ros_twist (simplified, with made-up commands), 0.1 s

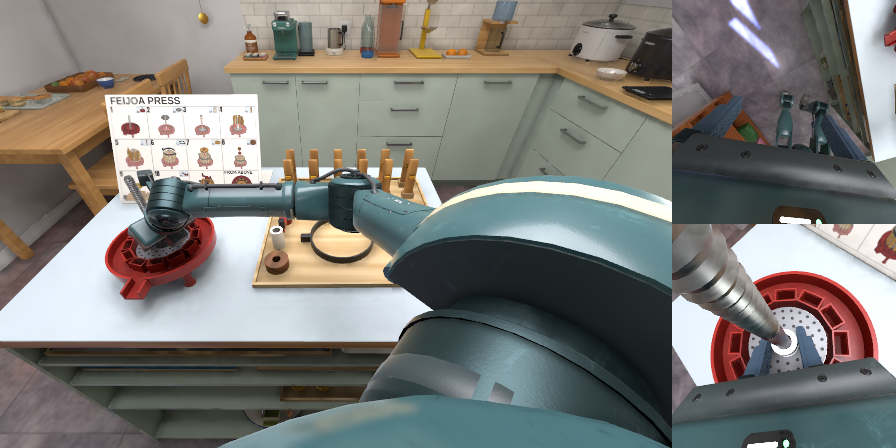R 671 -162 79, 66 8 -75, 11 -99 0, 34. L 413 225 341, 0 0 -100, 0 -100 0, 110. Base. Head -50 41. Camera 84 -64 514, 49 -58 -66, -76 -65 0

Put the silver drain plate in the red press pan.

right_twist: {linear: {x: 0.000, y: 0.000, z: 0.000}, angular: {x: 0.00, y: 0.00, z: 0.00}}
right_gripper: {position: 0.025}
left_twist: {linear: {x: 0.000, y: 0.000, z: 0.000}, angular: {x: 0.00, y: 0.00, z: 0.00}}
left_gripper: {position: 0.110}
cmd_vel: {linear: {x: 0.000, y: 0.000}, angular: {z: 0.00}}
head: {pan: 0.00, tilt: 0.00}
